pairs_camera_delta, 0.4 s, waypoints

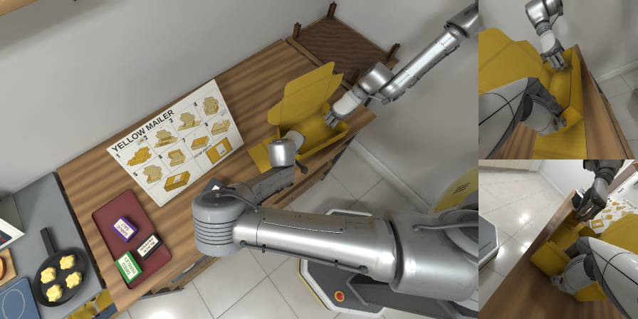R 408 -158 1040, 2 33 94, -84 52 -16, 5, tips 18 46 133, 25 67 135, 7 67 134, -11 66 130. L 204 -30 951, 3 34 94, -55 79 -27, 0, tips 17 -41 134, 23 -55 136, 6 -55 134, -11 -53 132. Base. Camera 916, -5 -43 -90

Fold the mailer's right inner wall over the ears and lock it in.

R: position x=-1 y=+0 z=+1 rotation rx=+0.3 ry=+0.4 rz=+0.1 grip=-5 thumb thumb_x=-3 thumb_y=+20 thumb_z=-9 index index_x=-2 index_y=-15 index_z=-6 middle middle_x=+0 middle_y=-7 middle_z=-3 ring ring_x=+0 ring_y=-4 ring_z=-1 | L: position x=+1 y=-2 z=+6 rotation rx=-0.6 ry=+0.7 rz=+2.6 thumb thumb_x=+4 thumb_y=-31 thumb_z=-15 index index_x=-3 index_y=+19 index_z=-9 middle middle_x=+0 middle_y=+6 middle_z=-3 ring ring_x=+0 ring_y=+6 ring_z=-3 | base forward=+0 left=+0 turn_left=+0.0
